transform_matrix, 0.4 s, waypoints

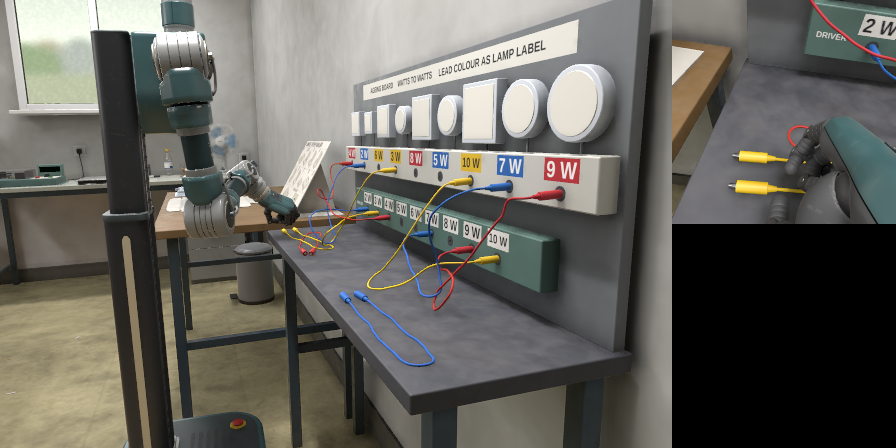R 304 252 816, 7 48 -87, 99 -16 -1, 10, tips 18 29 107, 18 65 107, 7 44 74, -10 40 66, -21 39 60. Base. Camera 124 -1269 1085, 22 96 -18, 97 -23 -3
matrix: 0.144 0.987 0.074 0.304 0.862 -0.162 0.481 0.252 0.487 -0.006 -0.874 0.816; gripper: 0.010; thumb: 0.018 0.029 0.107; index: 0.018 0.065 0.107; middle: 0.007 0.044 0.074; ring: -0.010 0.040 0.066; little: -0.021 0.039 0.060
base: 0.000 0.000 0.000

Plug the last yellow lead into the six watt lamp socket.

matrix: 0.152 0.985 0.077 0.312 0.860 -0.171 0.481 0.276 0.487 -0.007 -0.874 0.773; thumb: 0.018 0.029 0.106; index: 0.018 0.065 0.108; ring: -0.010 0.040 0.067; little: -0.021 0.039 0.059
